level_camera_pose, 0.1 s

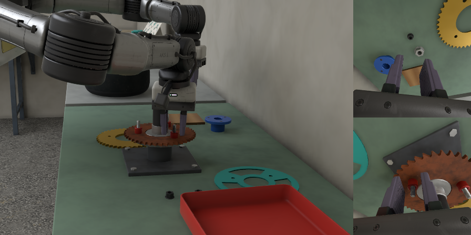R 1 314 1047, 1 100 7, -100 0 7, 30. L 33 257 1288, 0 100 0, -95 0 32, 30. Base. Camera 418, 1 27 96, 100 -3 0
R500579512501600507400500507030 L508564572500600500405500532030 B500500500

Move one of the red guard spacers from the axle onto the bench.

R500581512501600507400500507030
